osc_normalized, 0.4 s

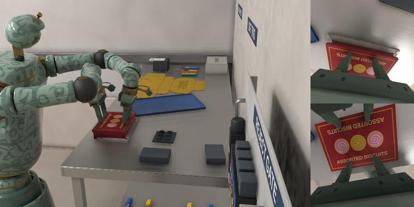R 436 84 63, 17 -2 -99, -15 -99 0, 60. L 547 67 62, -17 3 -99, -18 -98 0, 60. Base. Camera 677 -1336 651, 0 94 -35, 100 -1 -3

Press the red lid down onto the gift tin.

[0.004, 0.003, -0.037, 0.000, 0.000, 0.000, -0.09, 0.000, 0.002, -0.034, 0.000, 0.000, 0.000, -0.09, 0.000, 0.000, 0.000]
